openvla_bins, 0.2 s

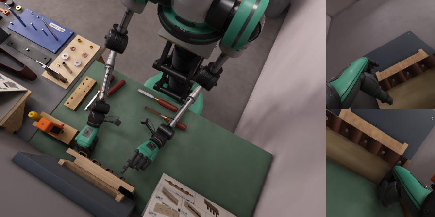R -330 207 862, -15 81 57, -38 48 -79, 0, tips 21 44 80, 17 48 124, 6 44 74, -10 40 66, -22 39 60. L -135 227 736, -66 75 -3, 9 12 99, 71, tips 16 12 123, 15 -103 125, 6 -44 75, -10 -40 66, -22 -39 60. Base. Camera 1732, 4 -33 -94

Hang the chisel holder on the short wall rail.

128 128 128 128 128 128 0 128 128 128 128 128 128 128 128 128 128 128 128 128 128 128 125 133 128 128 128 128 163 128 121 129 128 136 130 128 128 128 128 128 128 128 128 128 128 128 128
